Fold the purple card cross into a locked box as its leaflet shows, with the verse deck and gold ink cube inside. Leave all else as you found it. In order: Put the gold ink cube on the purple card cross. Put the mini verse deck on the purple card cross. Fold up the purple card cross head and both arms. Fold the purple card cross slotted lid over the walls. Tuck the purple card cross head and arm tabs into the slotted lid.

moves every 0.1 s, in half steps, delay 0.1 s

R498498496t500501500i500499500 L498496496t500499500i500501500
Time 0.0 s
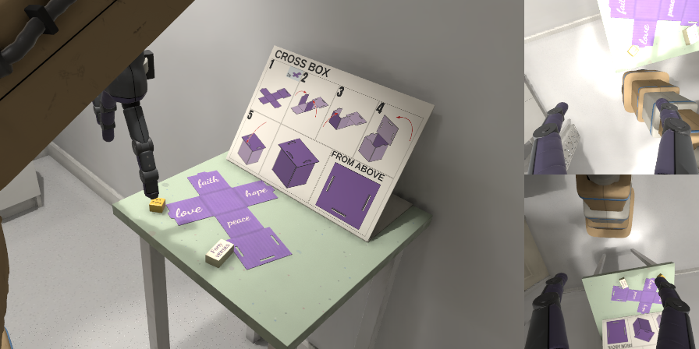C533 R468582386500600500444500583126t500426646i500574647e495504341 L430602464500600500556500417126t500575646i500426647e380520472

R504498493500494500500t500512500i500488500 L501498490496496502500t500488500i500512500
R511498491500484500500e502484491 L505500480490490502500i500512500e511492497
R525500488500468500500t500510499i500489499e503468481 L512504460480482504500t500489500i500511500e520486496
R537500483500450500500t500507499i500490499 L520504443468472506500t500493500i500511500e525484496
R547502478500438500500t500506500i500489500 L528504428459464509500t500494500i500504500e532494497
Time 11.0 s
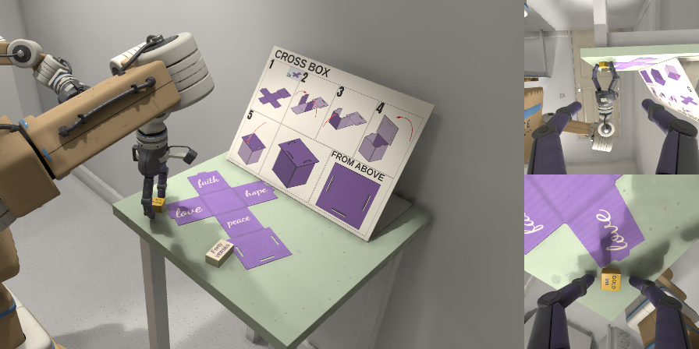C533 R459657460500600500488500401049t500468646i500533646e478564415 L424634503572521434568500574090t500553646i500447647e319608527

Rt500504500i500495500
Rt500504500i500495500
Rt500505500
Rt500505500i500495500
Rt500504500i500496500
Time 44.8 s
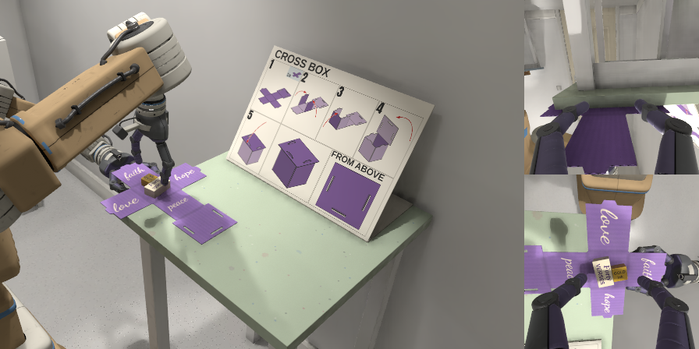C533 R454647477494600506427491568070t500459648i500545648e469562422 L447668492573500432568500573067t500543646i500458646e356627509

Rt500568478i500470504
Rt500543481
hold
Rt500510493i500487499
Rt500506494i500474490
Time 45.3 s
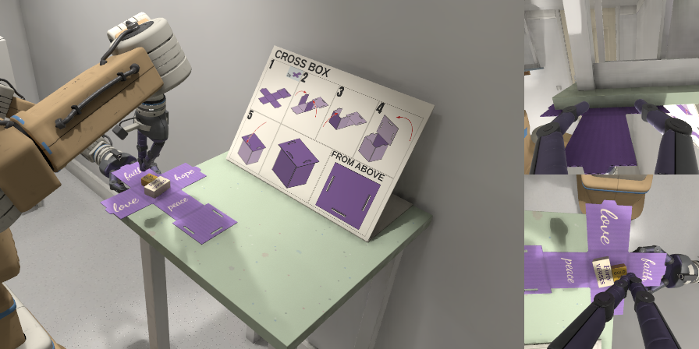C533 R454647477494600506427491568000t500521644i500531658e469562422 L447668492573500432568500573067t500543646i500458646e356627509

Rt500491501i500476475
Rt500482500i500483458
Rt500483501i500488457
Rt500484503
Rt500493500i500500486
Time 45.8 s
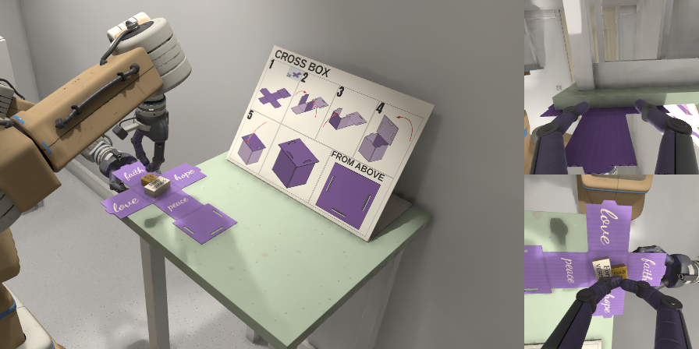C533 R454647477494600506427491568000t500502645i500512618e469562422 L447668492573500432568500573067t500543646i500458646e356627509

Rt500497500i500501495
hold
R500500497 L498496496t500511500i500489500
R501502499t500501500 L500496492
R501508499i500499499 L502496486
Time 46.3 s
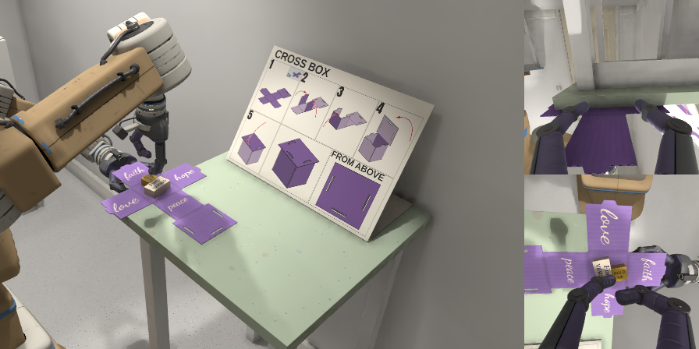C533 R454647477494600506427491568000t500498645i500513609e469562422 L447668492573500432568500573071t500545646i500457647e356627509

R503512500t500501501 L503496481i500496500
R503516500 L503496476500498500500
R503518500501498501500t500501501 L506494473
R501516499i500499500 L505492474
R503512497 L503492479
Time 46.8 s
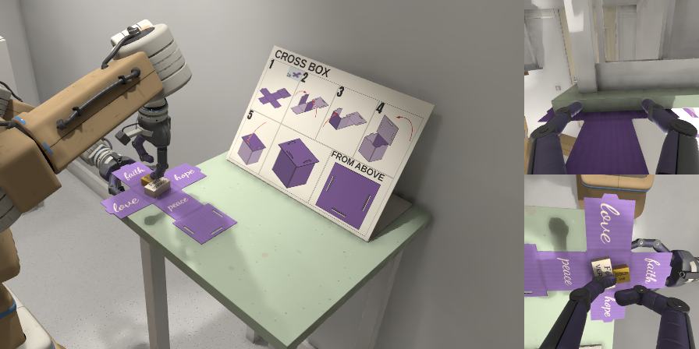C533 R455651478493600506427491567000t500500646i500512608e469565422 L448668488574500433567500574089t500553646i500447647e353628508

R501508499 L502490486
R500506497 L502488491
R500506497t500497501 L501490496499498501500
L500488497
Rt500494503 L498484496500500500500
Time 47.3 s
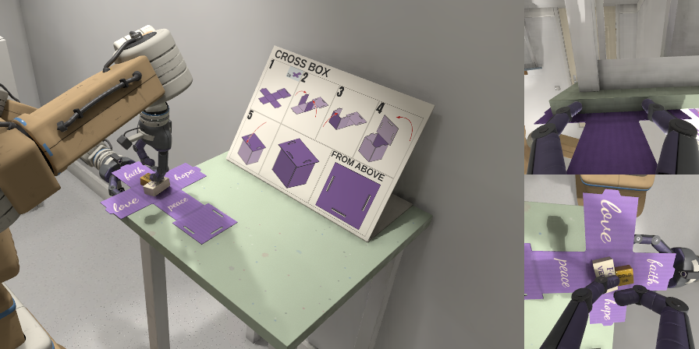C533 R455653478493600506426490567000t500504644i500511608e470566422 L449666485574500433567500574089t500553646i500447647e352629509

L498478496
Rt500493504 L500472497
Rt500492504 L500468497
Rt500492505 L501466496
Rt500491505 L503464494
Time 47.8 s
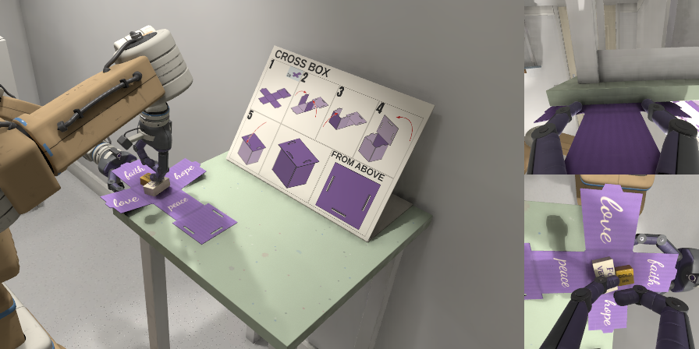C533 R455653478493600507426490567000t500504644i500511608e470566422 L449661485574501433567501574089t500554646i500447647e348628511

L507464493
Rt500489506 L508468491
L509474490
Rt500490505 L508476488t500498500
Rt500489505 L508480488i500502500
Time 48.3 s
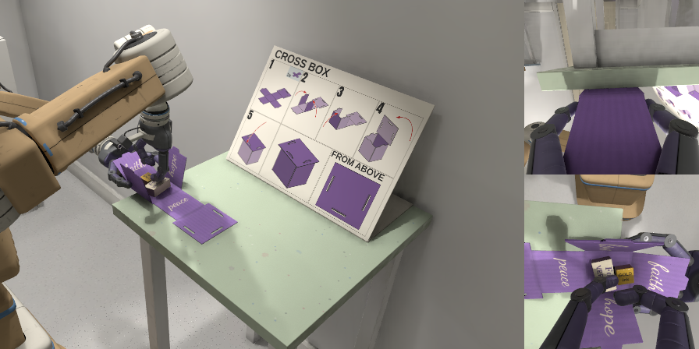C533 R455652479493600507426490567000t500502645i500511608e470566422 L451654483574500433567500574092t500555646i500446647e347627512

L505486491t500498500
Rt500490505 L504490493
Rt500490505 Li500502500
hold
hold
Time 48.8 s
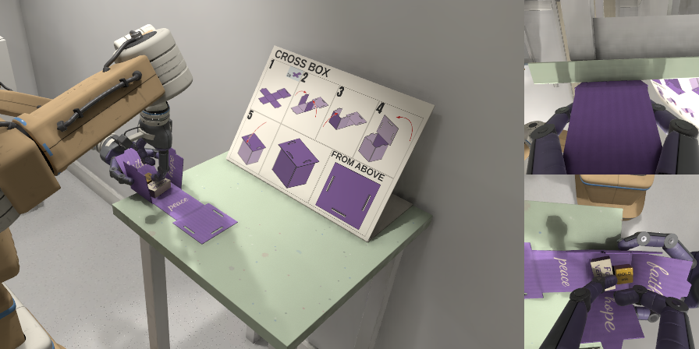C533 R455652479493600507426490567000t500500646i500511608e470566422 L452651482574500433567500574090t500554646i500446646e347627512

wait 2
Rt500490506
R500500494 Lt500497501i500506501
R500488494 Lt500493501i500511501
R500466494501500501500 Lt500490500i500516500
R498436496503500503500t500491503 Li500512500
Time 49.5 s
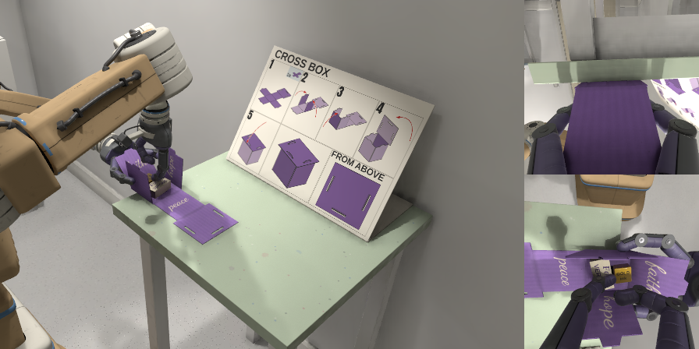C533 R455651479493600507426490567000t500497649i500511608e470565422 L452651482574500433567500574084t500551646i500450647e347627512

R504418493504498504500t500503498 L499498499t500491499i500511499
R512420484504498504500t500508496e510452471 Lt500490499i500509499
R530438468505500507500t500509495e526456456 Lt500490499i500509498
R549462453505500507500t500506497e546472441 Lt500488499i500512498
R564486439505500507500 Lt500489499i500513498
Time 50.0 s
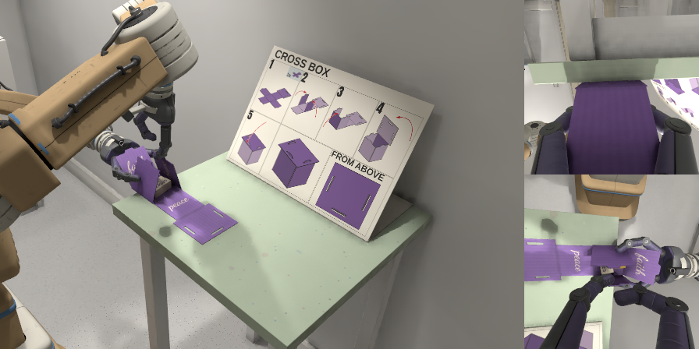C533 R458634476490599511426485566000t500497648i500511608e473554415 L452652482574500433567500574057t500538645i500465646e347627513

R571496432506500508500 L500498497t500490499i500512499
R575502427506500508500 Lt500492499i500511499
R576504426505500507500 Lt500491499i500512499
R578506425505500507500 Lt500492499i500512498
R575504427505500507500
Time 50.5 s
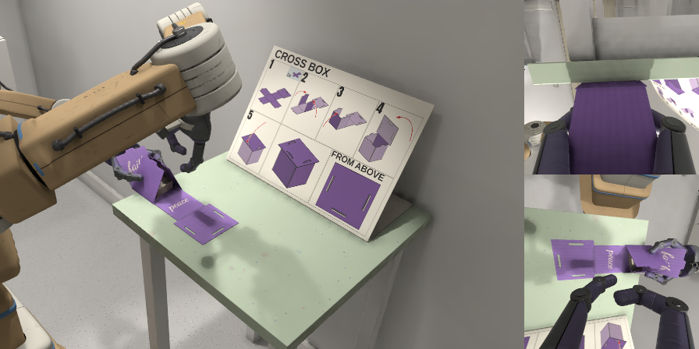C533 R477633459483597516428477565000t500500646i500511608e490555394 L452652482574500433567500574044t500532645i500470646e347627513

R573504429505500507500e525508431
R565502435506500505500
R554502447504500504500
R538502462 L499500499
R522500479500500500500 L497500500497500497500
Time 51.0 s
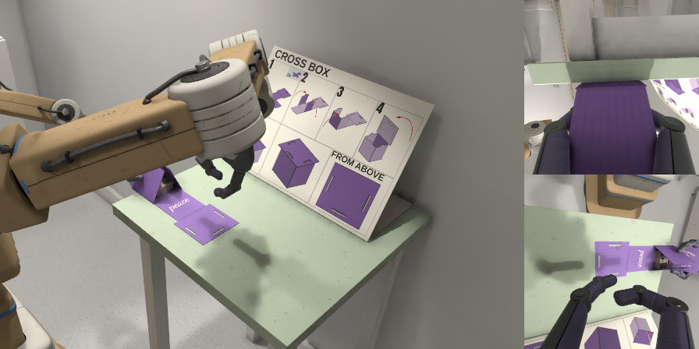C533 R495635443477595521429469564000t500500646i500511608e497558375 L452652482574500433567500574044t500532646i500470646e347627512

R508498491500500500500 L494500500493500490500
L492502503487500485500
L490502505481500480500
L490504505479500478500
L490504505479500478500
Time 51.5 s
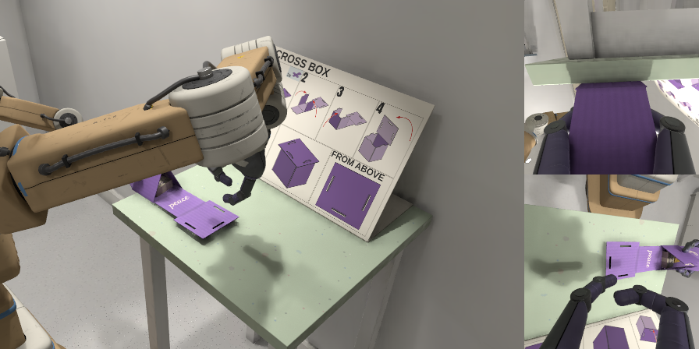C533 R498635440477595521429469564000t500500646i500511608e497559373 L451652483573484434567500574044t500532646i500470646e351631507

L492504503482498481500
L493504502487498485500
L494502500491500489500
hold
hold
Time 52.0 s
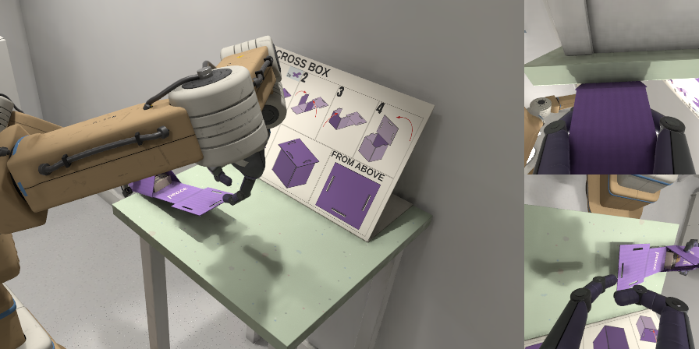C533 R498635440477595521429469564000t500500646i500511608e497558373 L450653484570467437567500574044t500532646i500470646e358632501

hold
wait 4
R496496502
hold
hold
hold
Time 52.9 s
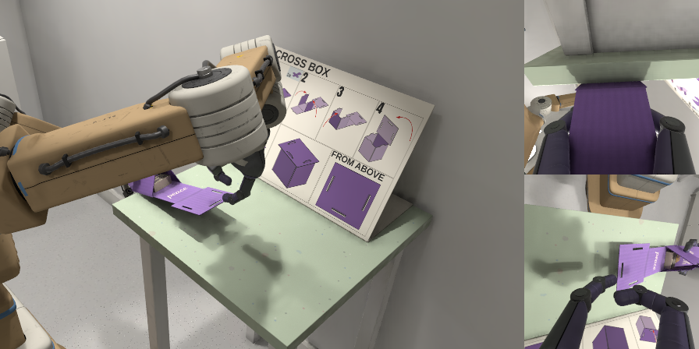C533 R498635441477595521429469564000t500500646i500511608e497558374 L450653484570466437567500574044t500532646i500470646e359632501

R496512499501500501500
R496528499504500504500
R497546500506500505500
R497556503507500507500
R490556507507500507500
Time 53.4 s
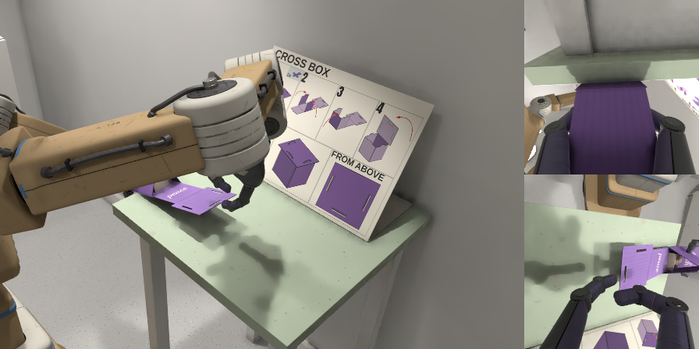C533 R497641441475594523430466563000t500500646i500511608e498562373 L450653484570466437567500574044t500532646i500470646e359632501

R482544513507500507500
R477524519507500507500 L496498499
R474506522506500505500
R475486518504500504500
R478472515504500504500
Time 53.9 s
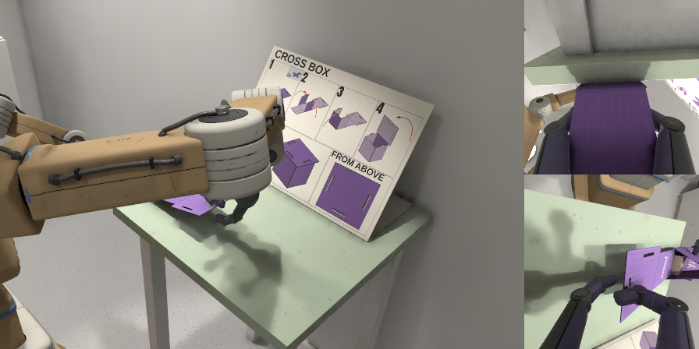C533 R494650445469591528433458561000t500500646i500511608e500570373 L450653484570466437567500574044t500531646i500470646e359632501

R485464511504500504500
R486462509506500505500e498484496
R486460509507500507500 L497498497501500501500
R486460509506500508500 L497496497504500504500
R485462511506500508500 L500496497509500511500
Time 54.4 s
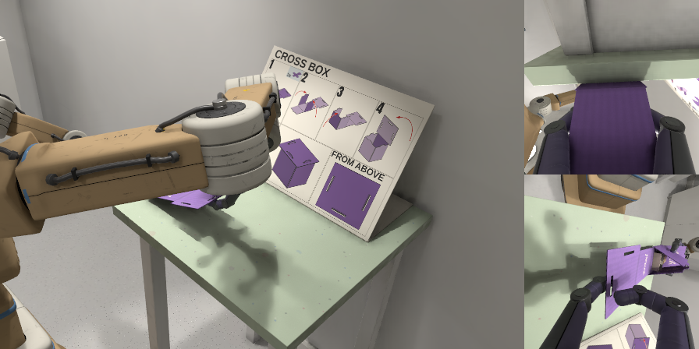C533 R490642448465588532435452559000t500500647i500511608e500567372 L450653484570466437567500574044t500532646i500470646e358632501

R481462515507500507500 L503494494516500518500
R478464518507500507500 L504492493522500523500
R474466520506500508500 L505492491525500526500
R470468524506500508500t500500499 L505492491524500524500
R467468527507500507500 L505494491519500520500
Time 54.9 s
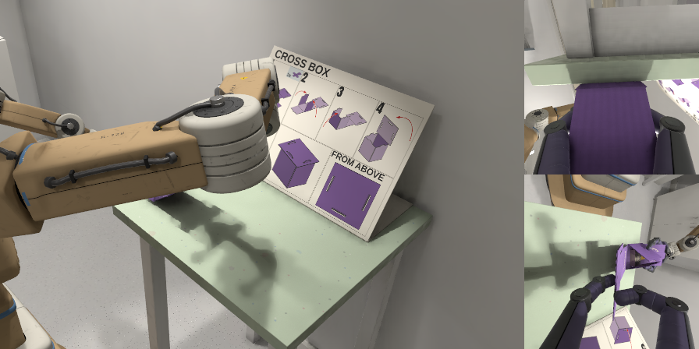C533 R485633452459583537438445556000t500500647i500511608e499566371 L452652482573487433567500574044t500531646i500470646e350630509

R466466528506500505500t500501499 L507496490510500512500
R466464528504500504500 L509498487
R463468531504500504500 L511498485501500501500
R462474533504500504500 L512498484
R462482530 L512498484
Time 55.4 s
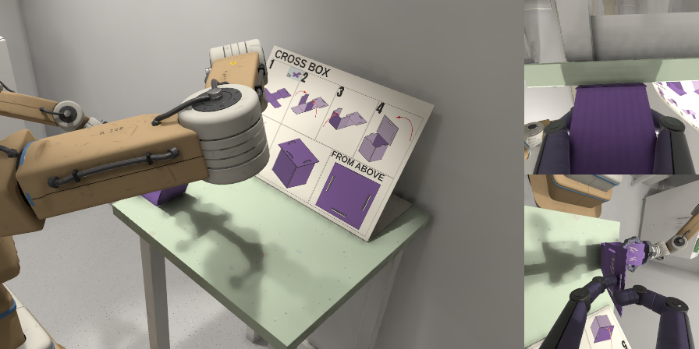C533 R477625460455580541441439553000t500500646i500511608e499565375 L454652480574500433567500574044t500531646i500470646e349627511

R463488528 L512498487
R464496530e491494533 L507498490
R464502530
R463508531
R462514530t500500501 L499500499
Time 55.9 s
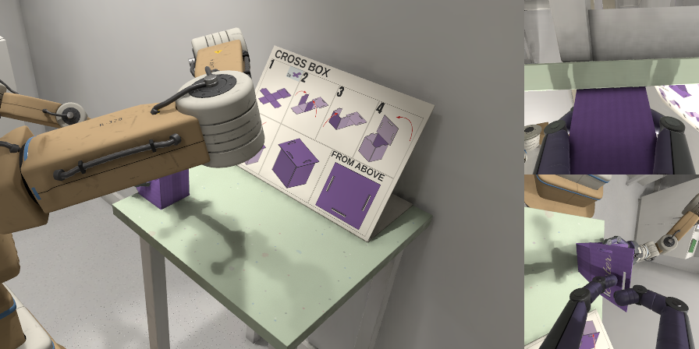C533 R468624468454579541442438553000t500500646i500511608e497564382 L457652478574500433567500574044t500531646i500470646e351627510

R464522530
R467526527
R471532522
R479532516 L499502499
R486528509
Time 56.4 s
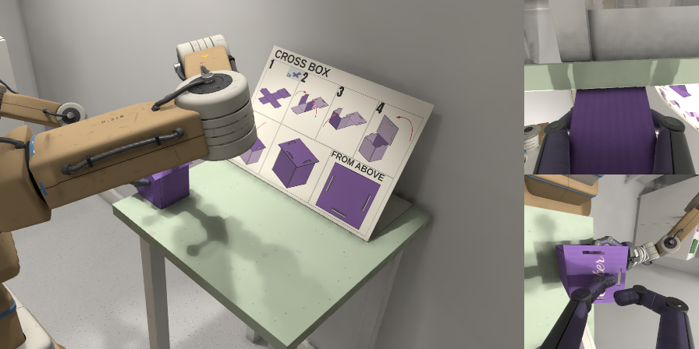C533 R459630476454579541442438553000t500500647i500511608e495567390 L457652478574500433567500574044t500531646i500470646e351627510

R489522506
R494514503t500499500
L497504497
R503490494
R508476488t500499500
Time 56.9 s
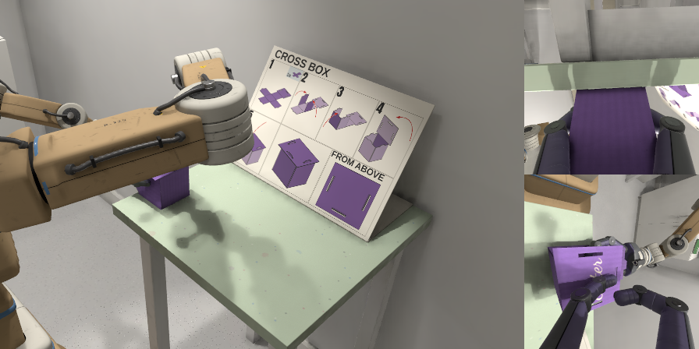C533 R457635478454579541442438553000t500500646i500511608e495571393 L457652478574500433567500574044t500531646i500470646e351627510

R514472485
R514476485 L499504499
R507484490
hold
hold
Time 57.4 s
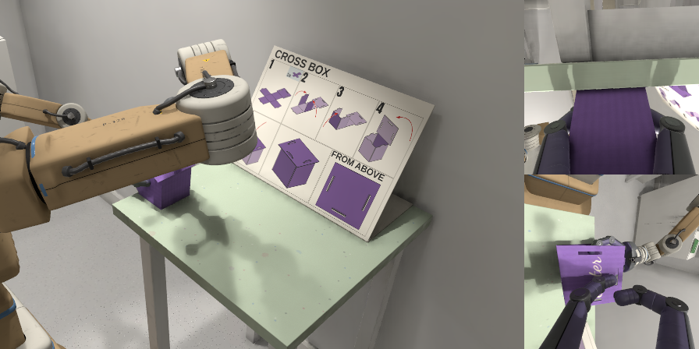C533 R460630475454579542442438553000t500500646i500511608e496568389 L457652478574500433567500574044t500531646i500470646e351627510

hold
Rt500501500
hold
hold
R500498497
Rt500499500
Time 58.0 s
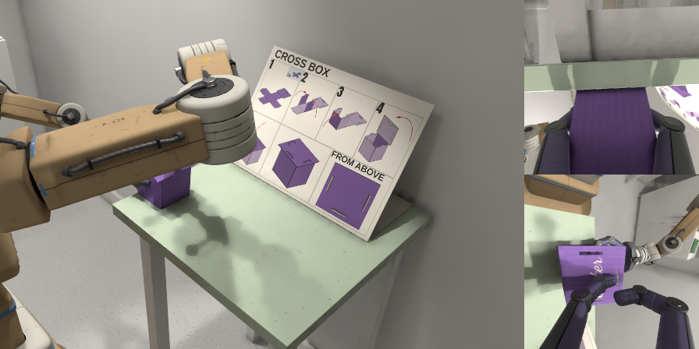C533 R460630475454579542442438553000t500501646i500511608e496568389 L457652478574500433567500574044t500531646i500470646e351627510

hold
R499498499
Lt500508500i500491500
Li500488501
Lt500508500i500488501
Rt500499501 Lt500508500i500487500
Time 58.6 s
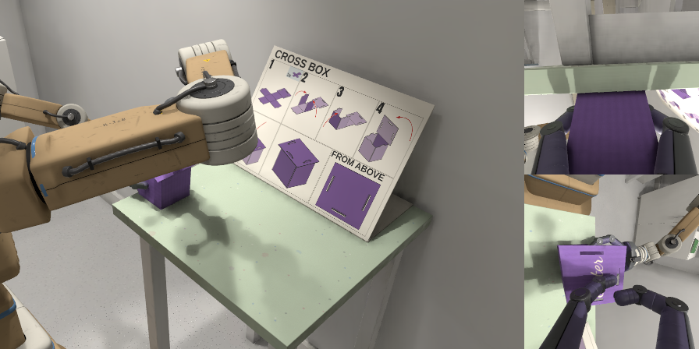C533 R460631475454579542442438553000t500500646i500511608e496568389 L457653478574500433567500574062t500539646i500460647e351628510

Lt500508500i500487500
Lt500508500i500487499
Lt500509499i500487498
Lt500509499i500490499
Lt500509499i500495500
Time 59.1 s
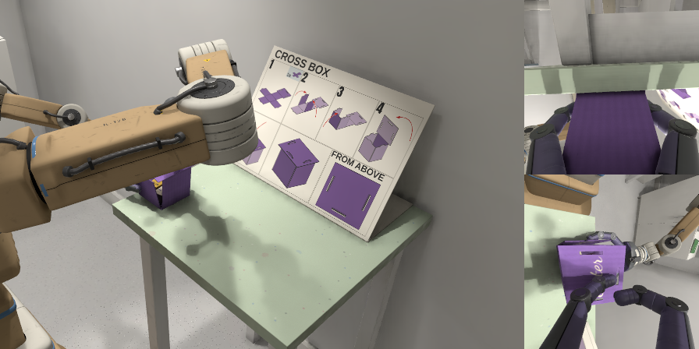C533 R460631475454579542442438553000t500500646i500511608e496568389 L457653478574500433567500574091t500551645i500443646e351628510

Rt500500499 Lt500507499
Lt500503500i500501500
Lt500500501i500501500
Li500502500
Rt500500501 Lt500501501i500502501
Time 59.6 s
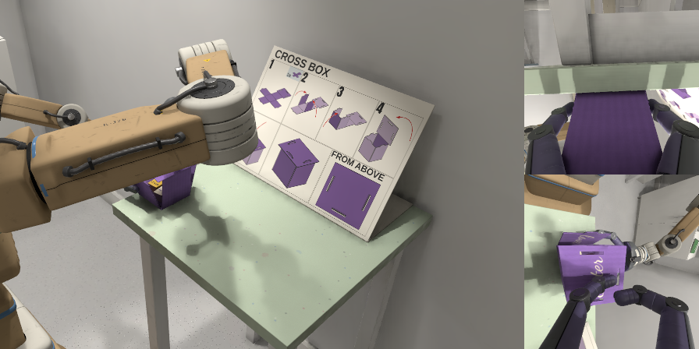C533 R460631475454579542442438553000t500500645i500511608e496568389 L457653478574500433567500574101t500558645i500440646e351628510

Lt500501501i500502501
Lt500501501i500502501
hold
Lt500500501i500501500
Li500499500
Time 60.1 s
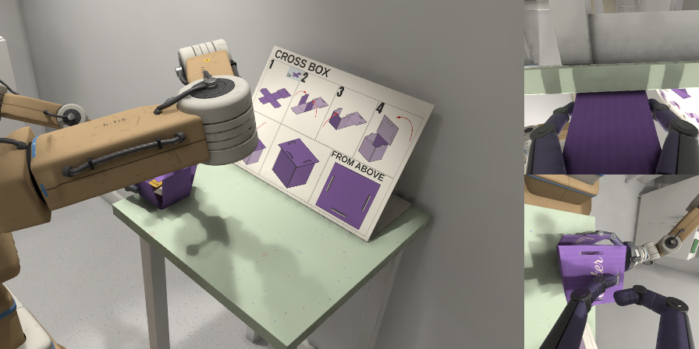C533 R460631475454579542442438553000t500500646i500511608e496568389 L457653478574500433567500574101t500560646i500442647e351628510

R497498500 Lt500499500i500498499
R493502502 L497498497t500499499i500497499
R489506506500498500500 Lt500501498i500497498
R488506508 Lt500501498i500499500
R489504506 L499498499i500501500
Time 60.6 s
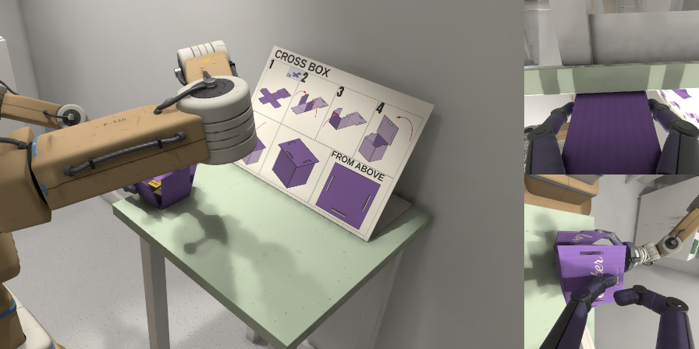C533 R459632476454579541441438552000t500500646i500511608e495569390 L457653478574500433567500574103t500560645i500439645e351628510

R492502503 Lt500500501
Lt500499501i500502501
Li500503501
Li500504502
Lt500499500i500504501
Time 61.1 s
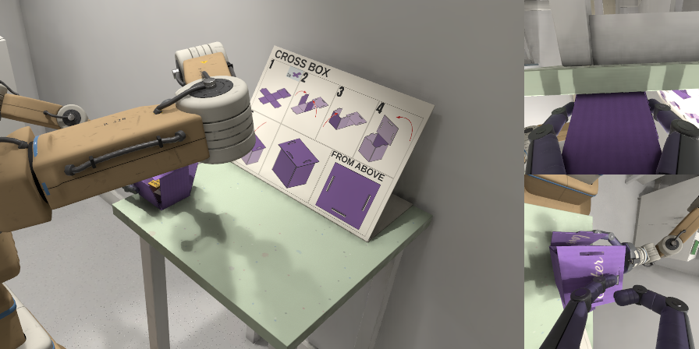C533 R458632477454579541441438552000t500500646i500511608e495569392 L457653478574500433567500574102t500560646i500441646e352628510

Lt500498501i500503501
Lt500497501i500501500
Li500498499
Li500496498
Lt500501500i500494498
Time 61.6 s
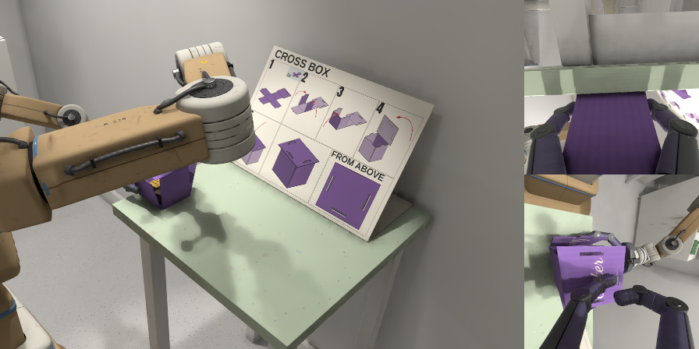C533 R458632477454579541441438552000t500500646i500511608e495569392 L457653478574500433567500574098t500557646i500442647e352628510

Lt500503499i500497499
Lt500505498i500500501
Li500502501
Lt500501500
Lt500498501i500502500
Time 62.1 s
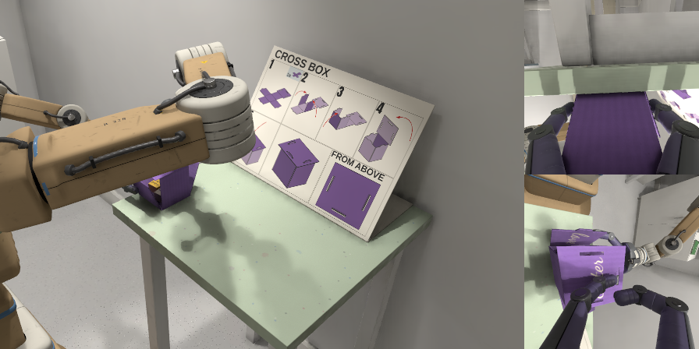C533 R458632477454579541441438552000t500500646i500511608e495569392 L457653478574500433567500574105t500562645i500440646e352628510

Li500503500
Lt500497501i500504500
Lt500496501
Lt500496501i500502501
Lt500497500i500500501
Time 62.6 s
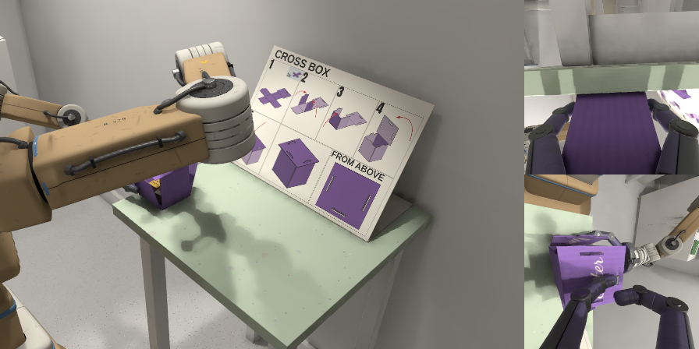C533 R458632477454579541441438552000t500500646i500511608e495569392 L457653478574500433567500574098t500558646i500443646e352628510

Lt500500499i500498501
Lt500503498i500497500
Lt500506499i500496500
Lt500503500i500497499
Lt500500501
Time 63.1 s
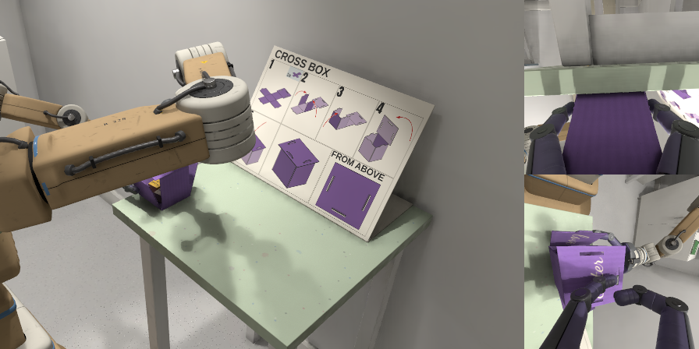C533 R458632477454579541441438552000t500500646i500511608e495569392 L457653478574500433567500574104t500561645i500439647e352628510

Li500501499
Lt500494501i500505501
Lt500488500i500514500
Lt500498500i500514500
Li500503501
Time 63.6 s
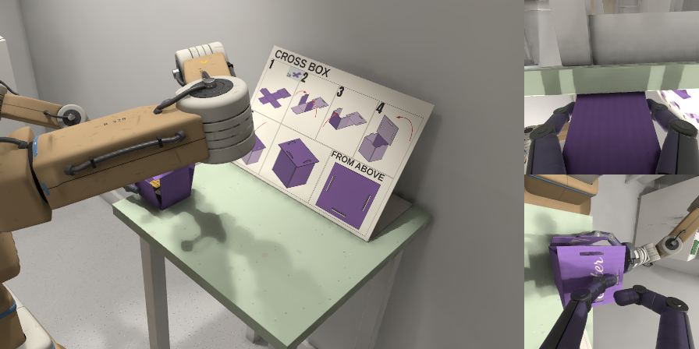C533 R458632477454579541441438552000t500500646i500511608e495569392 L457653478574500433567500574090t500553646i500446646e352628510

Lt500499501i500504501
Lt500492501i500511501
hold
Lt500487500i500517499
Lt500488499i500515498
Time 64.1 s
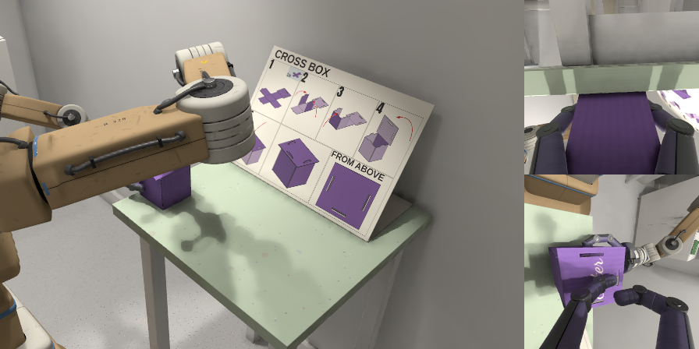C533 R458632477454579541441438552000t500500646i500511608e495569392 L457653478574500433567500574077t500549647i500455647e352628510

Lt500488499i500515498
Lt500488499i500516498
Li500517498
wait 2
R507496501494500492500
R519496503487500485500
R526498507479500478500
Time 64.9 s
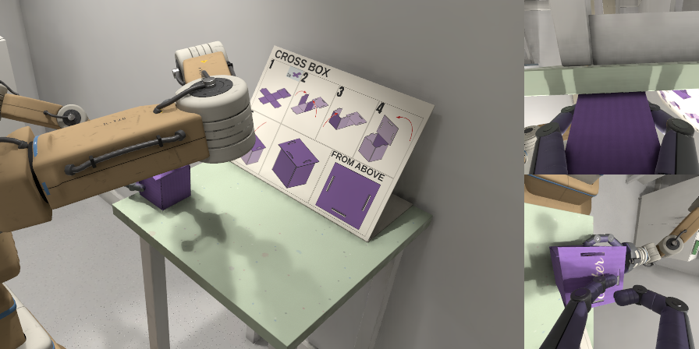C533 R459632477457581539439442554000t500500646i500511608e493567395 L457653478574500433567500574076t500548646i500455647e352628510

R530502511476500473500
R532504516475500471500
R529506516478500474500
R518508513482500478500
R505508510488500484500
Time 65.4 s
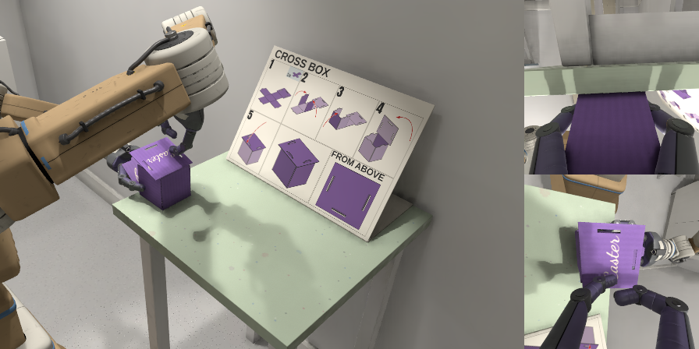C533 R467634480473594523430465562000t500500646i500511608e482559408 L457653478574500433567500574076t500548646i500455647e352628510

R500510506
R499508501
R500506497t500499500
hold
R497502497t500497501
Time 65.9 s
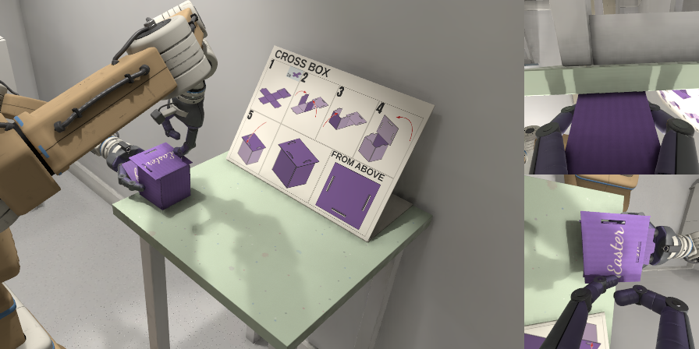C533 R468636481480596518428474564000t500502645i500511608e477559414 L457653478574500433567500574076t500548646i500455647e352628510

Rt500496502
hold
Rt500496503
Rt500495503 Lt500507499i500491500
Lt500510499i500487499
Lt500510498i500484498
Rt500494503 Lt500507499i500491499
Lt500502501i500500501
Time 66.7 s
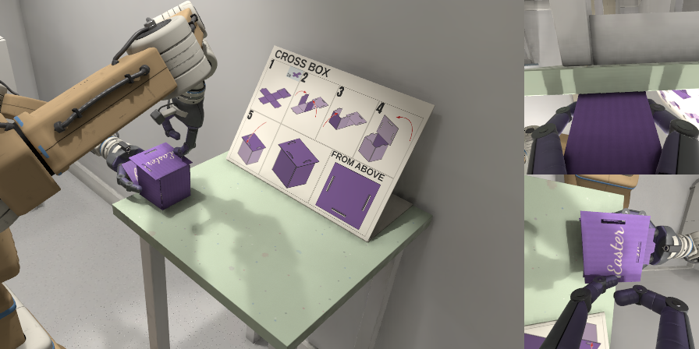C533 R468636482480596518428473564000t500502645i500511608e477559414 L457653478574500433567500574098t500558645i500443646e352628510

Lt500499501i500505501
Rt500494504 Lt500497501
Rt500493504 Lt500495501i500504500
Lt500493501
Lt500492501
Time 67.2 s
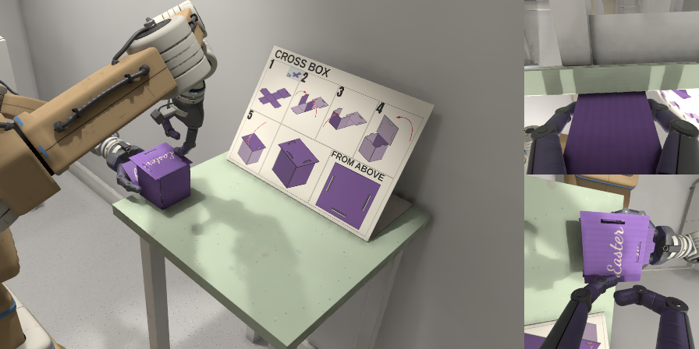C533 R468636482480596518428473564000t500501646i500511608e477559414 L457653478574500433567500574093t500556646i500446647e352628510

hold
Rt500492504 Lt500499499
Lt500505499
Lt500511498
Rt500492504 L501494496t500513498
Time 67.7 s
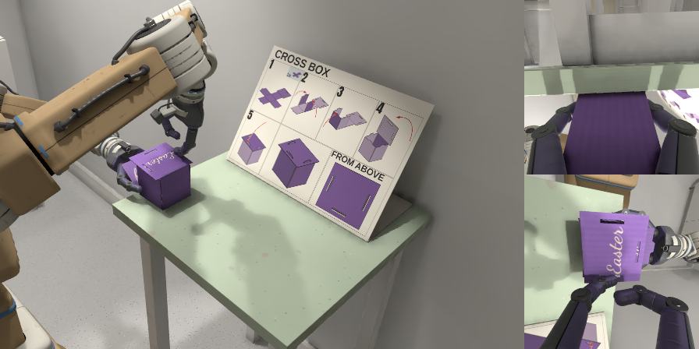C533 R468636482480596518428473564000t500501646i500511608e477558414 L457653478574500433567500574091t500555646i500447647e352628510

R498506496t500491504 L507490493t500509499
L514482488500498500500t500500501
L518476484t500495502
L520476481500498500500t500494501i500500501
L522478479500498500500
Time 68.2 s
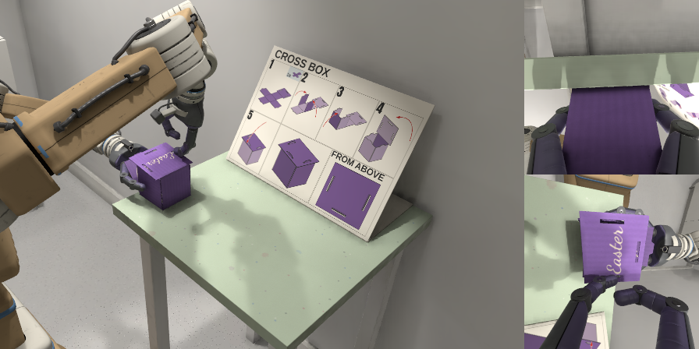C533 R468636482480596518428473564000t500501646i500511608e477559414 L460649475575500434566500575094t500558646i500447647e353627509

Rt500490504 L519482482t500496500
L518486484i500502501
L512492487t500499500
L508494491t500501500i500503500
Rt500490505 L503496494i500502499
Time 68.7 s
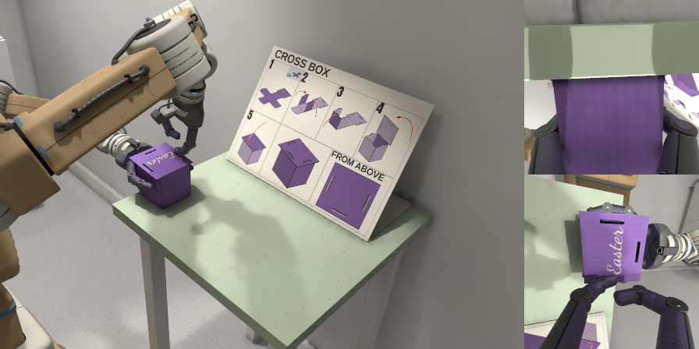C533 R468636482480596518428473564000t500501645i500511608e477559414 L464647472575500434566500575091t500555646i500447648e356627507

hold
Li500499498
Li500497498
Rt500490505 Li500496499
Li500495500
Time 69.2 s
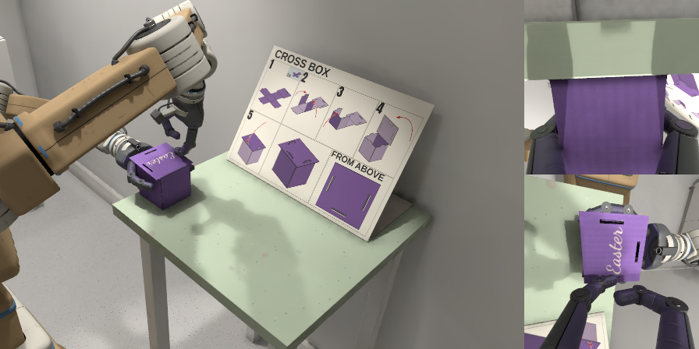C533 R468636482480596518428473564000t500500646i500511608e477559414 L465647471575500434566500575092t500556646i500447646e356627507

Li500499502
Rt500489505
L500496497t500493500i500508501
L504496493t500487500i500499500
L508498491
L507498493t500503500i500503500
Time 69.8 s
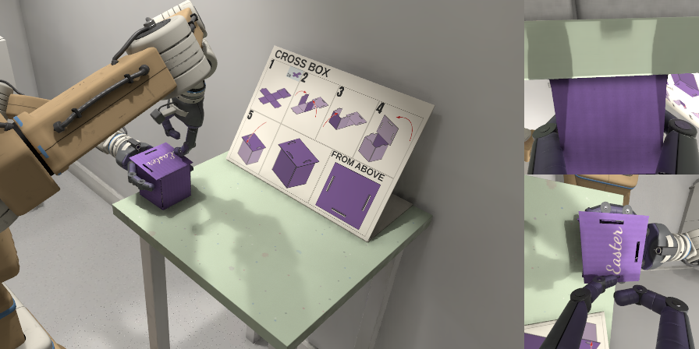C533 R468636482480596518428473564000t500500646i500511608e477559414 L465647471575500434566500575084t500548646i500447647e357627507

Lt500502500i500514500
hold
Lt500496500
Lt500492500i500507500
Lt500492500i500509500
Lt500492500i500511499
